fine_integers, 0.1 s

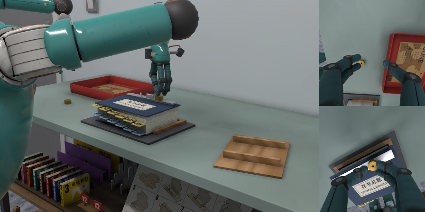R 537 -177 110, 0 0 -100, -40 -92 0, 17, tips 0 -18 145, 12 17 147, -12 17 147. L 515 287 122, -1 1 -100, 100 2 -1, 50, tips 0 34 145, 12 -33 147, -12 -33 146. Base. Camera -376 -979 406, 72 63 -28, 66 -75 1
53729,-17655,11027,-30737,6473,-2,1740,0,-1767,14537,1152,1701,14658,-1151,1665,14663,51541,28743,12184,-21852,-22399,-34,5023,0,3442,14522,1152,-3281,14652,-1152,-3300,14630,0,0,0

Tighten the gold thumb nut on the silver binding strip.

53626,-17627,11000,-31385,-1429,1,1740,0,-1754,14546,1151,1713,14653,-1152,1663,14669,51548,28741,12175,-21853,-22400,-35,5064,0,3452,14518,1152,-3334,14656,-1151,-3335,14634,1,8,-4
